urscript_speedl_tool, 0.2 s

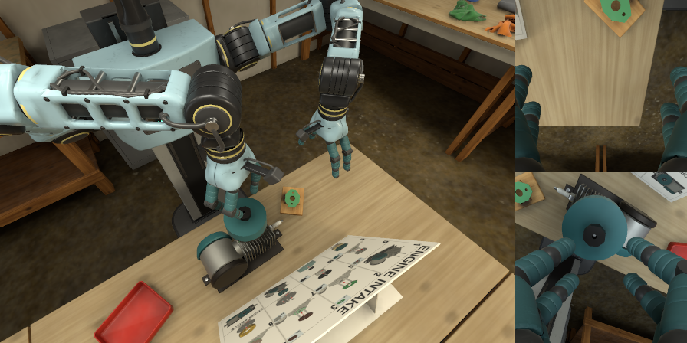R -66 416 259, 0 100 0, -46 0 -89, 42, tips 19 -29 131, 19 29 131, -19 29 131, -19 -29 131. L 134 508 439, 0 100 1, -54 -1 84, 112, tips 19 66 131, 19 -66 131, -19 -66 131, -19 66 131. Base. Camera 723, -5 79 61, 100 7 0

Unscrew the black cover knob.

speedl(in_tool([-0.024, -0.012, 0.047, 0.00, -0.01, 0.13]), a=5) # right
rq_move(158) # right
set_thumb([0.000, 0.000, 0.000]) # right
set_index([0.000, 0.000, 0.000]) # right
set_middle([0.000, 0.000, 0.000]) # right
set_ring([0.000, 0.000, 0.000]) # right
speedl(in_tool([0.000, 0.000, 0.000, 0.00, 0.00, 0.00]), a=5) # left
rq_move(0) # left
set_thumb([0.000, 0.000, 0.000]) # left
set_index([0.000, 0.000, 0.000]) # left
set_middle([0.000, 0.000, 0.000]) # left
set_ring([0.000, 0.000, 0.000]) # left
set_base([0.000, 0.000, 0.00])
